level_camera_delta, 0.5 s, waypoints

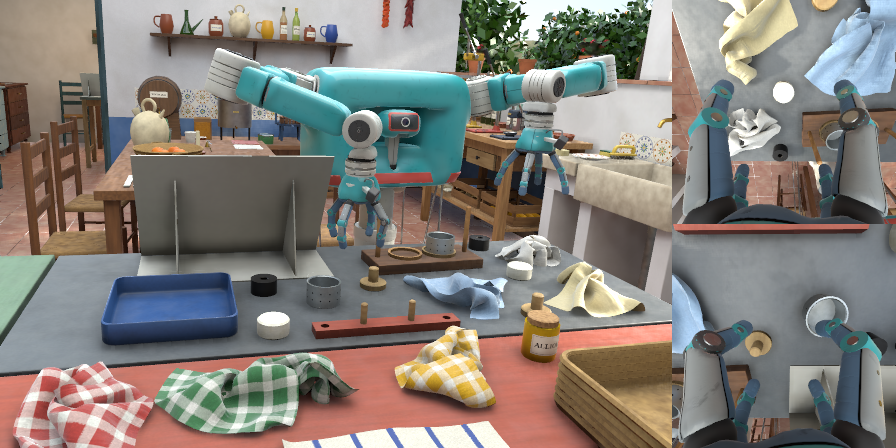R 55 324 1100, 0 100 1, -86 -1 52, 90, tips 0 -52 123, 51 0 123, 0 52 123, -51 0 123. L 442 233 1250, 1 100 0, -51 1 -86, 126, tips 0 73 123, 73 0 123, 0 -73 123, -73 0 123. Base. Camera 452, 1 26 96, 100 -4 0

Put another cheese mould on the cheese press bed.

R439553461500500500501t500500500i501500500m500500500r499500500 L500500500 B500500500
